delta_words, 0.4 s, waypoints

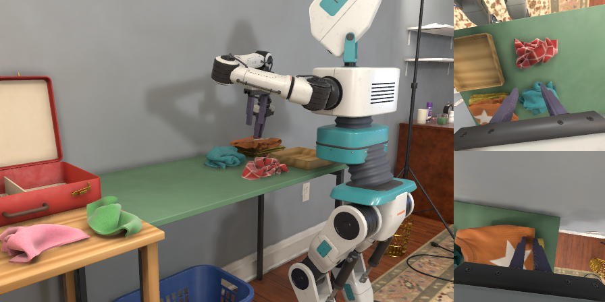R 160 346 2045, -16 97 17, 73 0 68, 18. L 118 218 1660, -9 99 11, -74 0 -68, 60. Base. Camera 421, 0 20 98, 100 0 0

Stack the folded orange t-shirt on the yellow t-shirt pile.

R left 2 near 2 close 15 B500500500
